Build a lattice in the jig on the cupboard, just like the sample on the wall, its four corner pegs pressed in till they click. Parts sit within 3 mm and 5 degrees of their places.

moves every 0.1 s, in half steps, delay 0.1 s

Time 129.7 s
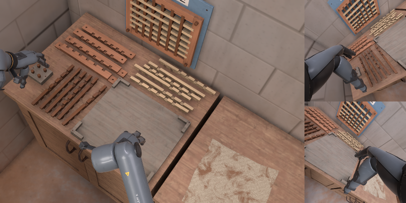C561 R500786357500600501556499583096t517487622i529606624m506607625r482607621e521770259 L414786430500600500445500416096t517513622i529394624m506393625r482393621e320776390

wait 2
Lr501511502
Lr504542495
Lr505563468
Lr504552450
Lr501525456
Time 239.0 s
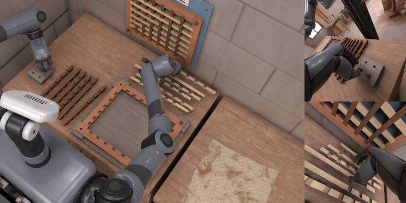C561 R546836466495600493558508581050t517513623i527580625m506580625r487540566e528780358 L406833473501600499457501590018t517470623i525436625m506436625r487460566e360755425

hold
hold
L500506500502502501500
L502514501
L503520500
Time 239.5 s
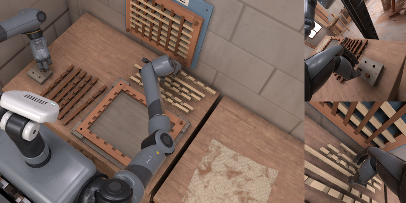C561 R546836466495600493558508581050t517513623i527580625m506580625r487540566e528780358 L406834473500600500457500591018t517470623i525436625m506436625r487460566e360756425

L500522500
L498518499
L498512499
L500508500
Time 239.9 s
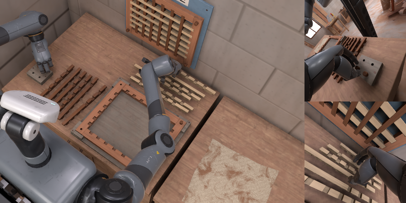C561 R546836466495600493558508581050t517513623i527580625m506580625r487540566e528780358 L406838473500600500457500591018t517470623i525436625m506436625r487460566e361758426

L500506500
hold
hold
hold
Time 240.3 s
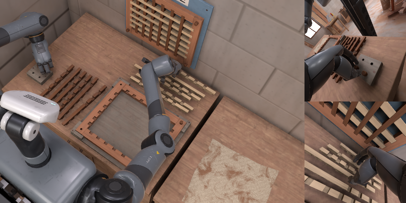C561 R546836466495600493558508581050t517513623i527580625m506580625r487540566e528780358 L406839473500600500457500591018t517470623i525436625m506436625r487460566e361759426

Lt500496500i500505500m500506500
hold
Li499505500m500506500
Lt500496500i499506499m500506499
Li499506500m500506500
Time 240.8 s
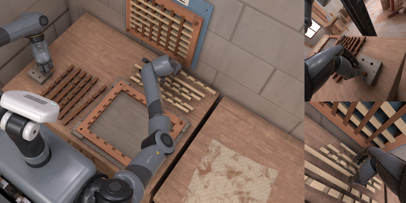C561 R546836466495600493558508581050t517513623i527580625m506580625r487540566e528780358 L406839473500600500457500591009t517467623i525441625m506442625r487460566e361759426

Lt499500500i500501500m500501499
Lt501485495i500506497m500506496r500500499
Lt504471487i499513494m500513492r500500497
Lt506462480i499518491m500518489
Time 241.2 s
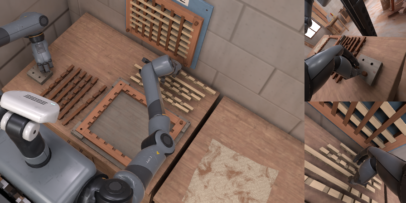C561 R546836466495600493558508581050t517513623i527580625m506580625r487540566e528780358 L406839473500600500457500591006t517465623i524443624m506444625r487460566e361759426

Lt505466482m500519489r500500497
Li498520491m500520489r500500497
Lt505468484
Li498521491m500521488r500500497
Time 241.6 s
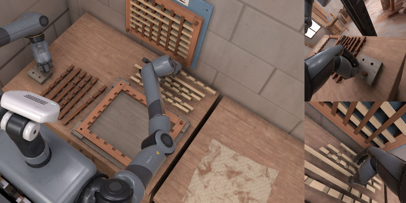C561 R546836466495600493558508581050t517513623i527580625m506580625r487540566e528780358 L406839473500600500458500591003t517462622i524442624m506443625r487460562e362759426

hold
L499494502r500499497
L499482502
L506466500502496501500
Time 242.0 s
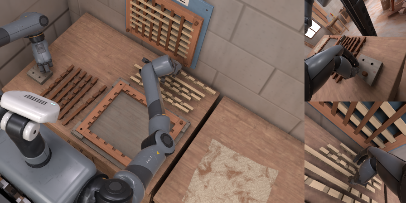C561 R546836466495600493558508581050t517513623i527580625m506580625r487540566e528780358 L406839473500600500458500591003t516462622i524442625m506444625r487459559e361758426

L520450496502492501500r500499498
L546452490500484500500
L577468484500474500500
L599486480498466499500
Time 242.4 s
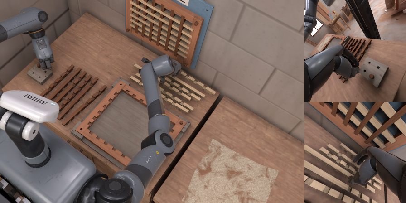C561 R546836466495600493558508581050t517513623i527580625m506580625r487540566e528780358 L413830472499600501449499586003t516462622i524442625m506444625r487458557e360754425

L609494481498462499500e512508508
L609498481501462498500e513510509
L606500478501464498500e515512510
L605500477500462497500e516512512
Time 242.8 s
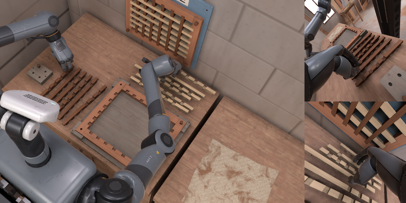C561 R546837466495600493558508581050t517513623i527580625m506580625r487540566e529780358 L436829468499600500428499569002t516462622i524442625m506444625r487458556e363757427

R500498500 L605500480500462497500
L605500480501462498500
L608500479501464498500
L608500479501464498500
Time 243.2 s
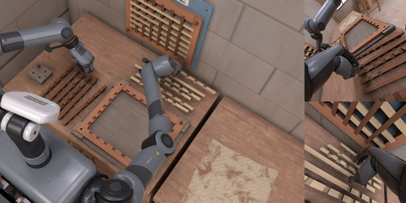C561 R546836466495600493558508581050t517513623i527580625m506580625r487540566e529781358 L458829463499600500412499547002t516462622i524442625m506444625r487458556e369761430

L606500478501462498500
L606500478501462498500
L605502480501464498500
L589508482501470498500
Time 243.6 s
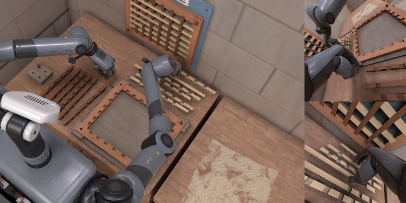C561 R546836466495600493558508581050t517513623i527580625m506580625r487540566e529781358 L481829459499600500402499521002t517462622i524442625m506444625r487458556e379767434

L560518488501478498500
L532520493501488498500
hold
Lt506469484i498522490r500499500
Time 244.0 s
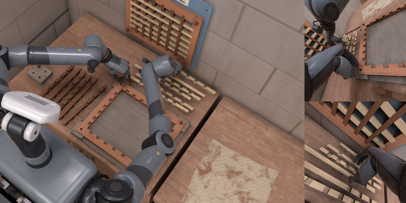C561 R546836466495600493558508581050t517513623i527580625m506580625r487540566e529781358 L492832457499600500400499508002t517462622i524442625m506444625r487458556e384771435

L498500499501500498500
hold
hold
L500506503
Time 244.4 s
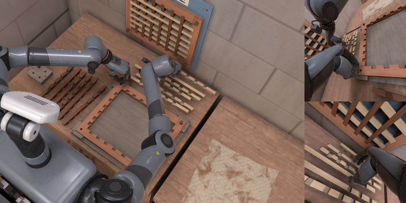C561 R546836466495600493558508581050t517513623i527580625m506580625r487540566e529781358 L492832457500600500400500508002t517462622i524442625m506445625r486457556e384771434

L497512503
L499514502
L500512500
L501512498
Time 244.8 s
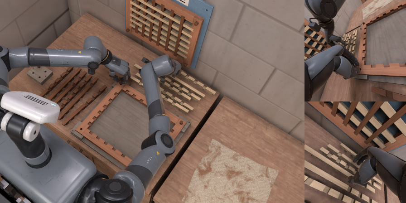C561 R546836466495600493558508581050t517513623i527580625m506580625r487540566e529781358 L492834457500600500400500508002t517462622i524442625m506445625r486457556e384772434

L501512498
L498512499
hold
hold
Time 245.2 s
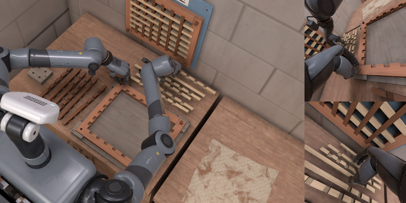C561 R546836465495600493558508581050t517513623i527580625m506580625r487540566e529781358 L492835457500600501400500508002t519462622i525442625m506446624r486457556e385772434

hold
hold
L497508500t502470485i498523488m500517489
hold
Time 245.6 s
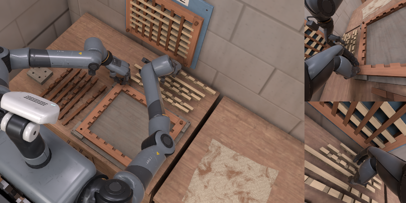C561 R546836466495600493558508581050t517513623i527580625m506580625r487540566e529781358 L492835457500600501400500508001t520462622i525441625m506447624r486457556e385773434

L497506497
L495504496
hold
L498504496t500471485m500516490
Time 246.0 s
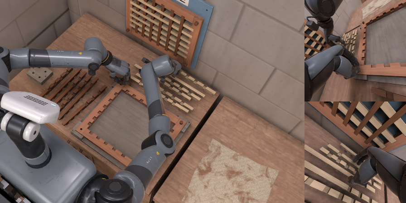C561 R546836466495600493558508581050t517513623i527580625m506580625r487540566e529781358 L492835457500600501400500508001t520462622i525442625m506447624r486457556e384772434

L495502496
hold
L497504497
L500506497
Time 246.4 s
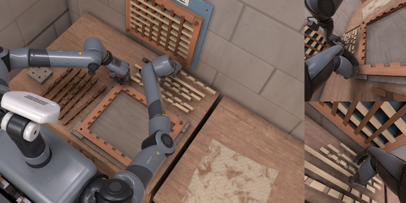C561 R546836466495600493558508581050t517513623i527580625m506580625r487540566e529781358 L492835457500600501400500508001t520462622i525442625m506447624r486457556e384772434

L500508497t499471486
hold
L497510497
L498510499
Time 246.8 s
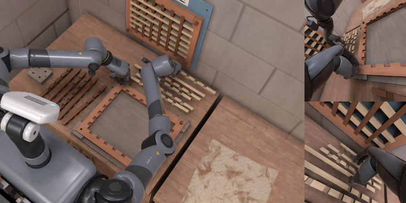C561 R546836466495600493558508581050t517513623i527580625m506580625r487540566e529781358 L492835457500600501400500508001t519462622i525442624m506447624r486457556e385773434

L497510497
L497508497
L496508499500500500500
L497510500t499471485i498523489
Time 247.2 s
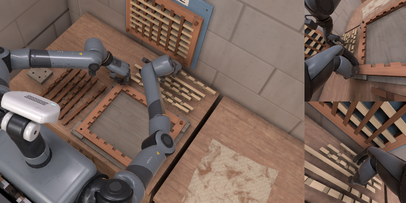C561 R546836466495600493558508581050t517513623i527580625m506580625r487540566e529781358 L492837457500600501400500508001t519462622i525442624m506447624r486457556e385773434

L498510499498500499500
L498510499
L498512499
L498516499498500499500
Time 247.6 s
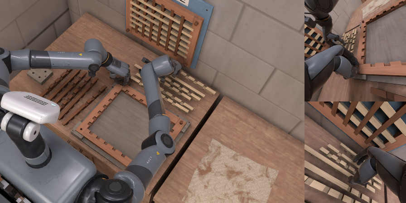C561 R546836466495600493558508581050t517513623i527580625m506580625r487540566e529781358 L492838458502600501400502508001t518462622i524442624m506446624r486457556e385774433

L498520499
L497522500t499471486
L497524500
L497526500497498500500
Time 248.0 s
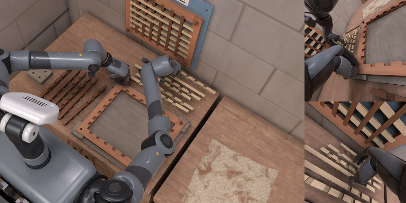C561 R546836465496600493558508581050t517513623i527580625m506580625r487540566e529781358 L493838458503600501400503508001t517462622i524442624m506447624r486457556e385774433

L496526499
L496526499496500502500t505467483i498519492
L496526499495500503500
hold
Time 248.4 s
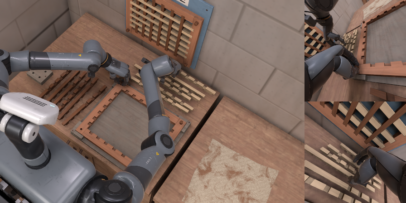C561 R546836465496600493558508581050t517513623i527580625m506580625r487540566e529781358 L493839458504600500400504507001t516463622i524442624m506447624r486457556e385775433

L498522499
L498524499497500500500
hold
L498526499497500500500
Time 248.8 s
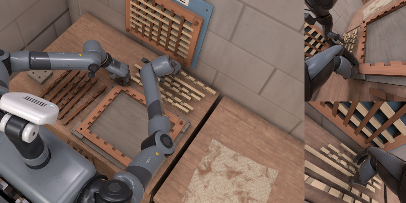C561 R546836465496600493558508581050t517513623i527580625m506580625r487540566e529781358 L492840458505600499400505507002t517463622i524442624m506447624r486457556e385775433

L502504504500500500500
hold
L505504504
hold
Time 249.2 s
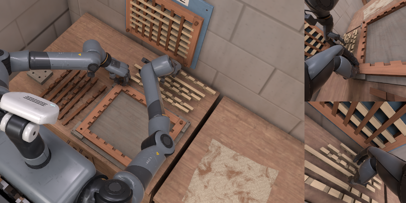C561 R546836466495600493558508581050t517513623i527580625m506580625r487540566e529781358 L493839458505600499400505507002t517463622i524442624m506447624r486457556e384775433

hold
L500506497502500507500t503479491i499512495m500510494
L500508494504500511500t500496499i500502499m500502499
L498506496502502510500t500501500i500499500m500499500
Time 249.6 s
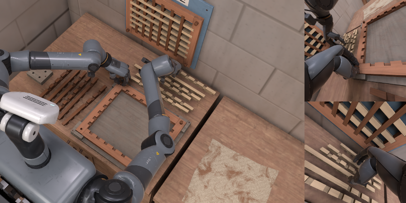C561 R546836466495600493558508581050t517513623i527580625m506580625r487540566e529781358 L493839458502600500400502507002t517463622i524442624m506447624r486457556e385775433

L498502496t499501500i500499500m500498500
L497502497499500502500t499501499i500498500m500498500
Lt500502499i500498500m500497500
L498500499t500505500i501495500m500491500r500501503
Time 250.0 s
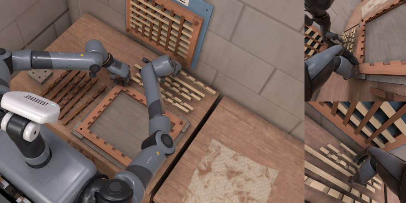C561 R546836466495600493558508581050t517513623i527580625m506580625r487540566e529781358 L492839457500600500400500508007t517466622i525439625m506445624r486457556e386774434

L498494499t500505501i501494500m500489501r500502506
L494480500500502500500m500490501r500503507
L483470504500506500500i500499500m500497501r500501506
L454474510500516500500i500502500m500501500r500500504
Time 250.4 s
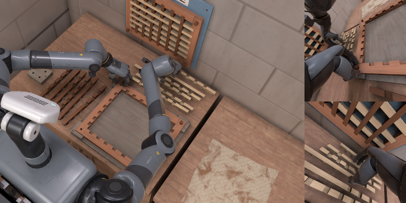C561 R546836466495600493558508581050t517513623i527580625m506580625r487540566e529781358 L491837457500600500400500509020t517470623i525434624m506434625r487460563e384772434

L422486520500524500500r500500503
L403494524500530500500
L398498523500532500500m500501500
L395500523500534500500
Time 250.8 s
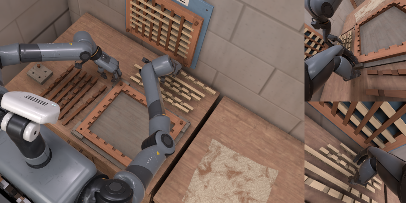C561 R546836466495600493558508581050t517513623i527580625m506580625r487540566e529781358 L474834461500600501404500527019t517471623i525436624m506435625r487460566e373766431

L395500523499534502500
L397500525499534502500
L397500525499534502500
L397500525499534502500e481480491
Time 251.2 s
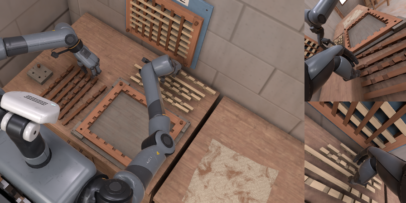C561 R546836466495600493558508581050t517513623i527580625m506580625r487540566e529781358 L452834466500600501413500550018t517471623i525436624m506436625r487460566e366762428

L397502525499534502500e485478495
L396500526499534502500e487484494
L394500525499532502500
L394500525499532502500
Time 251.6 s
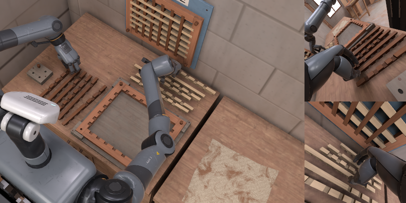C561 R546836466495600493558508581050t517513623i527580625m506580625r487540566e529781358 L430833472500600500428500570018t517471623i525436624m506436625r487460566e362758427

L395502523499534502500
L398500523500534500500
L404502523499532502500
L421502519500526503500
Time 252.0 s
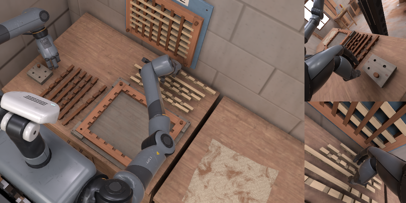C561 R546836466495600493558508581050t517513623i527580625m506580625r487540566e529781358 L408833476501600500447501585018t517471623i525436624m506436625r487460566e361758426

L446500511500518503500
L471500506
hold
hold
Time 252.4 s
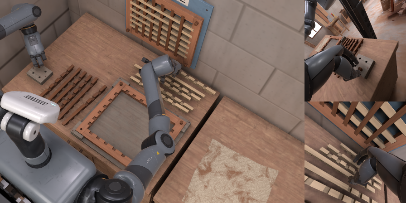C561 R546836466495600493558508581050t517513623i527580625m506580625r487540566e529781358 L398833479500600500457500590018t517471623i525436624m506436625r487460566e362758426

hold
L498508499500502500500
L498514499
L500518497
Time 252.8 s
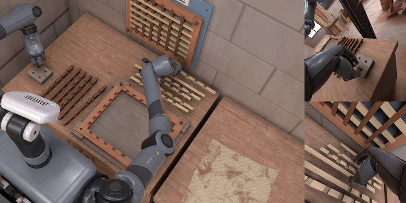C561 R546836466495600493558508581050t517513623i527580625m506580625r487540566e529781358 L398835479500600500457500590018t517471623i525436624m506436625r487460566e362759426

L501518498
L500516500
L500512500
L500508500
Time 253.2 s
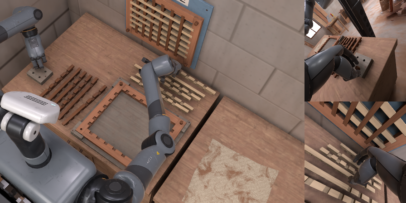C561 R546836466495600493558508581050t517513623i527580625m506580625r487540566e529781358 L398838479500600499457500590018t517471623i525436624m506436625r487460566e363761426

L500506500
hold
hold
hold
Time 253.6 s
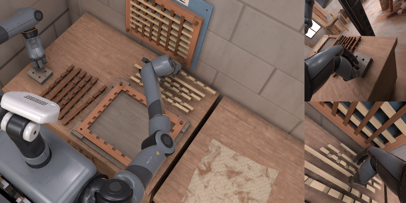C561 R546836466495600493558508581050t517513623i527580625m506580625r487540566e529781358 L398839479500600500457500590018t517471623i525436624m506436625r487460566e363761426

Lt500497500i500504500m500505500
hold
Lt500497500i500505500m500505500
Lt500497500i500505500m500505500
Lt500497500i500505500m500505500
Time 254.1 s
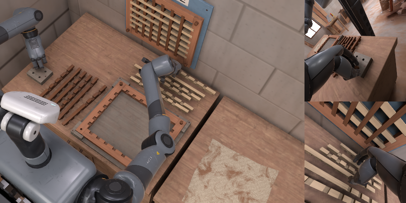C561 R546836466495600493558508581050t517513623i527580625m506580625r487540566e529781358 L398839479500600500457500590010t517468623i525441625m506442625r487460566e363761426

Li500505500m500505500
Lt501494498i500503498m500503498
Lt502479493i499509496m500509495r500500498
Lt504466484i499516492m500515490r500500497
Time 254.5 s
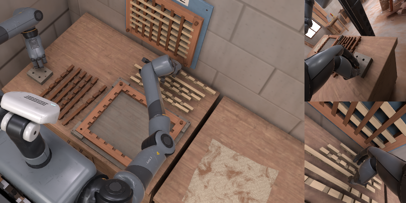C561 R546836466495600493558508581050t517513623i527580625m506580625r487540566e529781358 L398839478500600500457500590005t517466623i524444624m506444625r487460566e363761426

Lt505465482i499518492m500518490
Li498519492m500520489r500500497
Li498519491m500520488r500500497
Lt505469484i498520491m500521488
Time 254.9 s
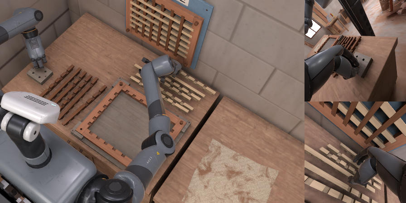C561 R546836466495600493558508581050t517513623i527580625m506580625r487540566e529781358 L399839478500600500457500590002t517462622i524443624m506443625r487460562e363761426

Lr500500497
L500492500
L500480500e497482503
L505464491r500499498
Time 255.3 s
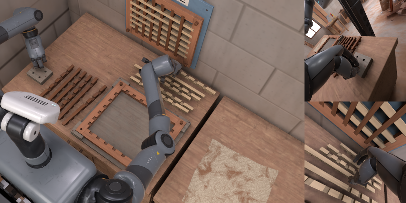C561 R546836466495600493558508581050t517513623i527580625m506580625r487540566e529781358 L399837478500600500457500590002t517462622i524444624m506443625r487460559e363759426

L515450476
L533452452
L551472428500502500500r500499499
L563490412498504499500
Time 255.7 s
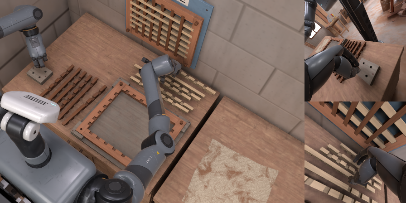C561 R546836466495600493558508581050t517513623i527580625m506580625r487540566e529781358 L405829469499600500458499591002t517462622i524444624m506444625r487459558e357751423

L567498404
L568500406498502499500
L567500407500502500500
L565500406498504499500
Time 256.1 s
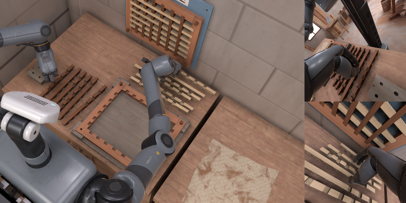C561 R546836466495600493558508581050t517513623i527580625m506580625r487540566e529781358 L420829449499600500460499592002t517462622i524444624m506444625r487458557e354746420

L567500407e503494503
L567500407498502499500e506504508
Re500500500 L566500409500504500500
L567502407
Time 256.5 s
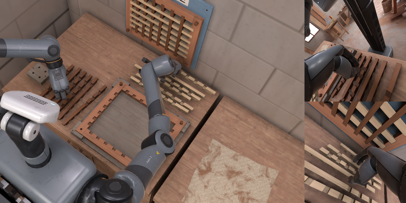C561 R546836466495600493558508581050t517513623i527580625m506580625r487540566e528780358 L434829429499600500462499593002t517462622i524444624m506444625r487458557e355747421

L567500407498502499500
L566498409500502497500
L566502409500504497500
L555508421
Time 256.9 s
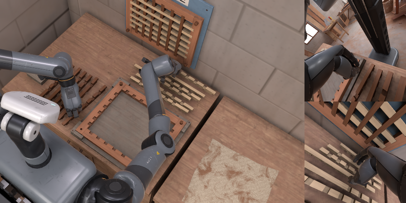C561 R546836466495600493558508581050t517513623i527580625m506580625r487540566e529781358 L448829410499600500464499593002t517462622i524444624m506444625r487458557e359757424

L539518446
L519518472500500500500
L506510490
hold
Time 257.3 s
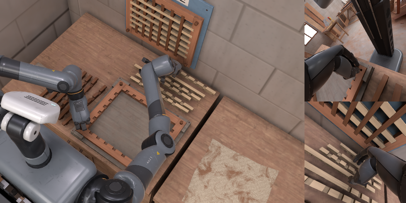C561 R546836466495600493558508581050t517513623i527580625m506580625r487540566e529781358 L454832402499600500465499594002t517462622i524444624m506444625r487458557e363765426

hold
Lm500521487r500499499
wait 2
L499500502
hold
